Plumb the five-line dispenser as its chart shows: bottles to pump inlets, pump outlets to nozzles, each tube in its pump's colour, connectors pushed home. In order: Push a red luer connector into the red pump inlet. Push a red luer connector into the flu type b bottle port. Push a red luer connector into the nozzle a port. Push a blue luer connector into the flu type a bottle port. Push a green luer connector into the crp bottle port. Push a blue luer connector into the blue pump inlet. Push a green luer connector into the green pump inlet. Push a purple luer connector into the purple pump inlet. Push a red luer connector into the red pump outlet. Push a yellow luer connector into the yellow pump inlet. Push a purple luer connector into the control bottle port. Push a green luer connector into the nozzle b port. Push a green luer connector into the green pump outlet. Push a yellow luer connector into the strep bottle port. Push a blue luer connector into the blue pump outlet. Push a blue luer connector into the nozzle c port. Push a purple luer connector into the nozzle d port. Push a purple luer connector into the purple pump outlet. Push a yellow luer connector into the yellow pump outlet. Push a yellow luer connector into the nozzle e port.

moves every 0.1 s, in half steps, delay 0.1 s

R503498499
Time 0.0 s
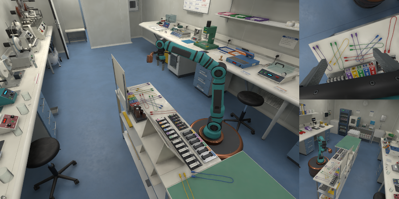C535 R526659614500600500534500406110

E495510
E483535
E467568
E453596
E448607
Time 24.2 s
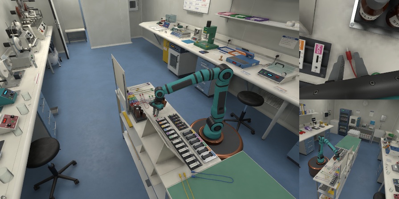C535 R511739529486597482423500564024

hold
R502498499500500500476
hold
hold
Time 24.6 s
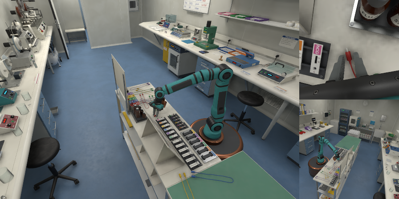C535 R511740529486597482423500564012

hold
hold
hold
R506480501500498500500
R514460507502494499500
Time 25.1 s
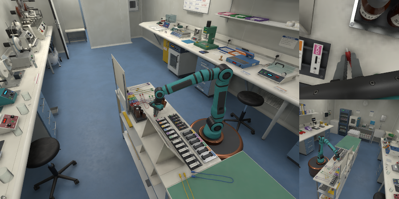C535 R511740529486597482423500564011

R538446521506482498500
R567442538509468495500
R596450555512454493500
R612456565514442492500
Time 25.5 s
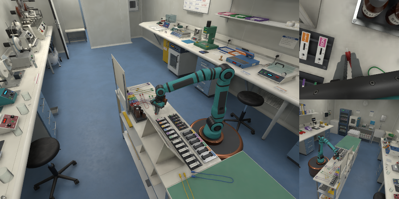C535 R515733531488598483418500558011

R609452566518434491500
R597444560522430491500
R573430550527426493500
R550418541530426495500
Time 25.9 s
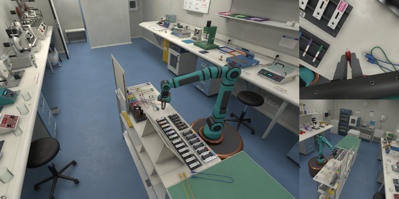C535 R532726541496599489404499529011

R531406533532426498500
R516398525532426501500
R504392518532426504500
R495386514531426507500
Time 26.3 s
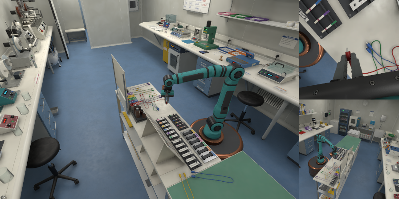C535 R538713547499600504401500489011

R491384512531426510500
R487384508529428515500
R485388509527428518500
R481394505525428521500
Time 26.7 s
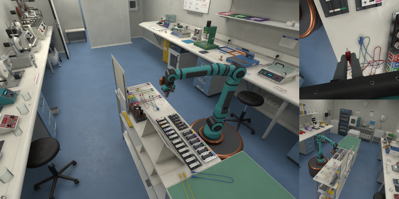C535 R537696549490598519413500451011

R476408503523426523500
R469424497519426524500
R458444491518426524500
R450462486514426524500
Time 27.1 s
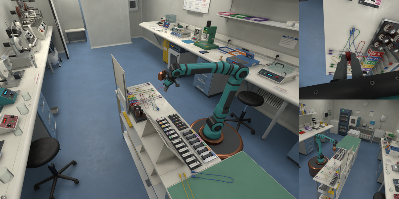C535 R533681549471593523438500421011

R440484477510426527500
R430506473506424526500
R420530465504424526500
R410550459501424527500
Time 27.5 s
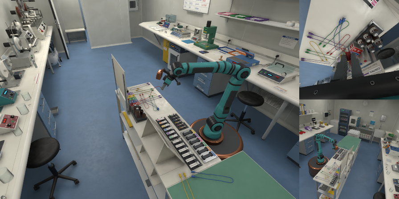C535 R524677546452587513474500404011

R399564452499426529500
R391570449496430532500
R384568443490438540500
R381562443486448546500
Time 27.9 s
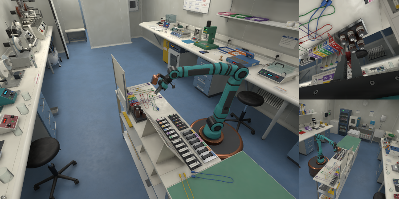C535 R509686539439579492514500401011

R391548448483464547500
R404534458482476547500
R415524464482486544500
R427518468484492541500
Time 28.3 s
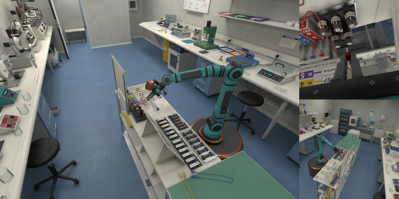C535 R492694531427562470538500407011

R434516472484496537500
R443512475485498533500
R446508478486500531500
R448508479486500531500
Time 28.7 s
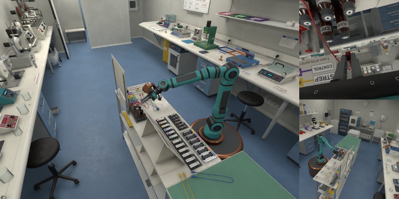C535 R481697526418543462542500409011

R449508477486500531500
R454506481488502527500
R468502488491502520500
hold
